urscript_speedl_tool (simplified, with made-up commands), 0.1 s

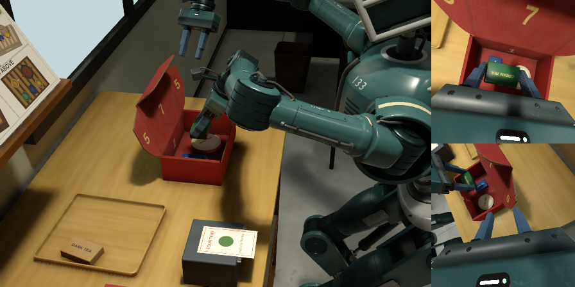R -88 624 1356, -27 79 -55, -88 3 47, 42. L -63 724 1135, -54 84 9, 18 1 98, 69. Base. Camera 1644, -2 57 82, 100 3 0

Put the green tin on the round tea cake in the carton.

right: speedl(in_tool([0.000, 0.000, 0.000, 0.00, 0.00, 0.00]), a=5)
right: rq_move(157)
left: speedl(in_tool([0.015, 0.229, 0.010, 0.00, 0.00, 0.00]), a=5)
left: rq_move(103)
set_base([0.000, 0.000, 0.00])
